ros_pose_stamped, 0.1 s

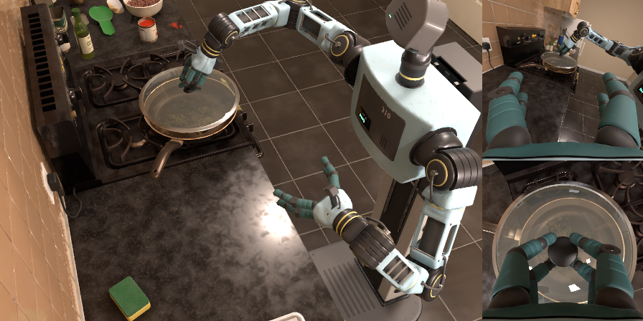R 505 -429 197, 50 -15 -85, -31 -95 -1, 17, tips 19 -16 129, 19 17 130, -19 11 128, -19 -10 129. L 387 131 307, 20 -97 -13, -95 -22 21, 112, tips 19 66 131, 19 -66 131, -19 -66 131, -19 66 131. Camera 762 756 1184, -23 -63 -75, -94 35 -1
right_pose: {position: {x: 0.5051, y: -0.4288, z: 0.1974}, orientation: {x: 0.950, y: -0.152, z: 0.271, w: 0.037}}
right_gripper: {position: 0.0174}
right_thumb: {thumb_x: 0.0193, thumb_y: -0.0161, thumb_z: 0.1294}
right_index: {index_x: 0.0186, index_y: 0.0175, index_z: 0.1302}
right_middle: {middle_x: -0.0186, middle_y: 0.0110, middle_z: 0.1281}
right_ring: {ring_x: -0.0186, ring_y: -0.0103, ring_z: 0.1286}
left_pose: {position: {x: 0.3872, y: 0.1307, z: 0.3074}, orientation: {x: 0.629, y: -0.412, z: 0.464, w: 0.468}}
left_gripper: {position: 0.1117}
left_thumb: {thumb_x: 0.0186, thumb_y: 0.0661, thumb_z: 0.1310}
left_index: {index_x: 0.0186, index_y: -0.0662, index_z: 0.1310}
left_middle: {middle_x: -0.0186, middle_y: -0.0662, middle_z: 0.1310}
left_ring: {ring_x: -0.0186, ring_y: 0.0662, ring_z: 0.1310}

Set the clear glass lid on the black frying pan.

right_pose: {position: {x: 0.5025, y: -0.4497, z: 0.1734}, orientation: {x: 0.949, y: -0.153, z: 0.272, w: 0.039}}
right_gripper: {position: 0.0030}
right_thumb: {thumb_x: 0.0180, thumb_y: -0.0029, thumb_z: 0.1242}
right_index: {index_x: 0.0186, index_y: -0.0063, index_z: 0.1183}
right_middle: {middle_x: -0.0186, middle_y: 0.0086, middle_z: 0.1275}
right_ring: {ring_x: -0.0186, ring_y: -0.0071, ring_z: 0.1277}
left_pose: {position: {x: 0.3867, y: 0.1313, z: 0.3074}, orientation: {x: 0.629, y: -0.411, z: 0.465, w: 0.468}}
